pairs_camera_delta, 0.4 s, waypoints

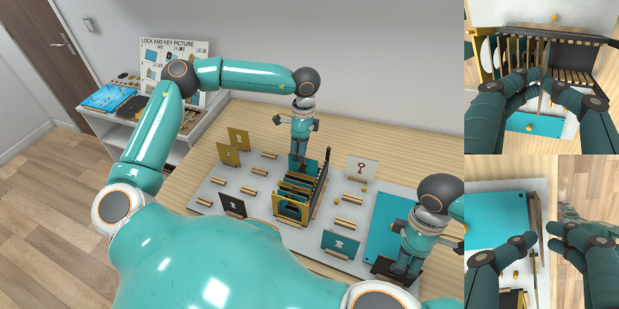R 388 245 617, 11 76 64, -48 61 -63, 10, tips 0 -13 144, 12 13 145, -12 14 145. L 203 5 800, 12 76 64, 45 -61 65, 0, tips 0 7 144, 12 -6 146, -12 -7 145. Base. Camera 798, -16 -69 -71

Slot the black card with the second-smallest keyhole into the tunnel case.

R: position x=+0 y=+1 z=+1 grip=-8 thumb thumb_x=+0 thumb_y=+4 thumb_z=+2 index index_x=+0 index_y=-5 index_z=+2 middle middle_x=+0 middle_y=-5 middle_z=+2 | L: position x=+7 y=+27 z=+27 rotation rx=+0.1 ry=+0.0 rz=+0.0 thumb thumb_x=+0 thumb_y=-24 thumb_z=-16 index index_x=+0 index_y=+24 index_z=-14 middle middle_x=+0 middle_y=+17 middle_z=-9 | base forward=+0 left=+0 turn_left=+0.0
